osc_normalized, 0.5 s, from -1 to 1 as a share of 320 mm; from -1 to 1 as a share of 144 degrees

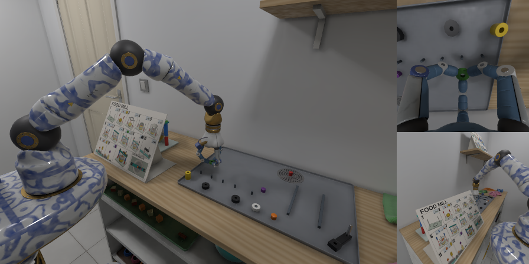R 513 -318 74, -1 -1 -100, 57 82 -1, 20, tips 0 -18 132, 16 9 132, -15 9 132. Base. Camera -93 -669 504, 76 53 -38, 57 -82 0

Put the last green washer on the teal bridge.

[0.204, 0.374, 0.142, 0.000, -0.001, -0.040, 0.93, 0.000, 0.000, 0.000, 0.000, 0.000, 0.000, 0.000, 0.000, 0.000, 0.000, 0.000, 0.000]
